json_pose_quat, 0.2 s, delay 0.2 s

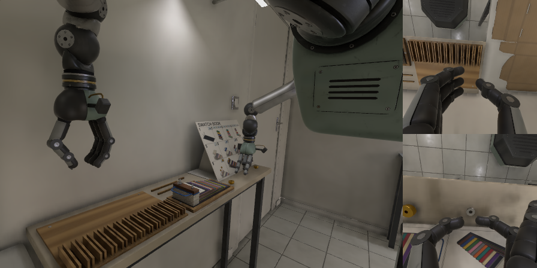R 482 -454 844, 0 0 -100, -17 99 0, 18, tips 0 -19 129, 23 103 129, 0 17 131, -23 101 131. L 484 333 1041, -1 0 -100, -1 100 0, 21, tips 0 20 144, 23 -19 147, 0 -19 147, -23 -18 146. Base. Camera 28 496 1166, 63 -77 -14, -77 -64 5
{"right": {"position": [0.482, -0.454, 0.844], "rotation": [0.002, 0.084, -0.996, 0.001], "gripper": 0.018, "thumb": [0.000, -0.019, 0.129], "index": [0.023, 0.103, 0.129], "middle": [0.000, 0.017, 0.131], "ring": [-0.023, 0.101, 0.131]}, "left": {"position": [0.484, 0.333, 1.041], "rotation": [0.004, 0.006, -1.000, 0.001], "gripper": 0.021, "thumb": [0.000, 0.020, 0.144], "index": [0.023, -0.019, 0.147], "middle": [0.000, -0.019, 0.147], "ring": [-0.023, -0.018, 0.146]}, "base": [0.000, 0.000, 0.000]}

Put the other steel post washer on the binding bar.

{"right": {"position": [0.481, -0.451, 0.836], "rotation": [-0.001, 0.084, -0.996, -0.004], "ring": [-0.023, 0.104, 0.128]}, "left": {"rotation": [0.004, 0.006, -1.000, 0.002], "gripper": 0.022}}
